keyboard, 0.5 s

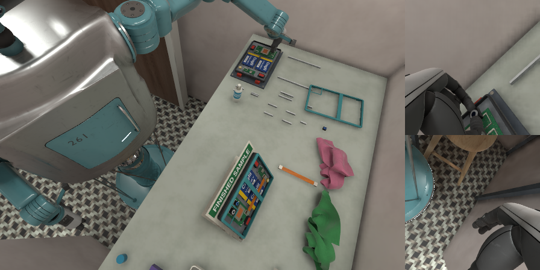R -543 831 60, -57 78 27, 58 61 -55, 96, tips 15 -12 123, 21 106 124, 4 106 125. L 330 655 774, 2 100 3, -49 4 -87, 4, tips 18 -32 107, 18 -59 109, 7 -45 63. Base. Camera 1544, -2 90 44, 100 2 0

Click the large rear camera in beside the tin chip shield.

L> a1 f2 x4
